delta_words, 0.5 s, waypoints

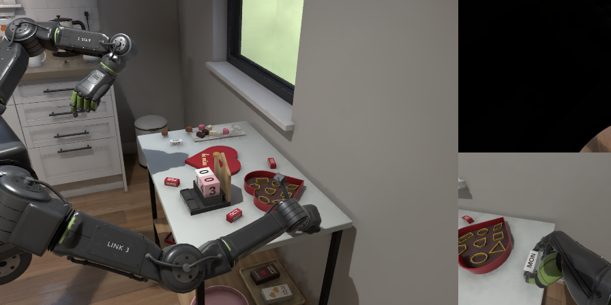R 204 682 853, -23 79 58, 93 0 36, 29, tips 15 16 124, 16 75 125, 6 44 70, -10 40 62, -21 39 56. L -427 411 1035, -32 91 25, 51 -6 86, 37, tips 15 -11 125, 15 -83 126, 6 -43 74, -10 -40 66, -21 -39 59. Base. Camera 709, 1 47 88, 100 -2 0

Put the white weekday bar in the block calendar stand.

R left 29 up 90 away 9 tipnear 5 cw 13 close 15t501522496i502480495m500500494r500501495l500501496 L up 1 tipaway 0 close 1t500499500i500500500m500500500r500499499l500500500 B500500501
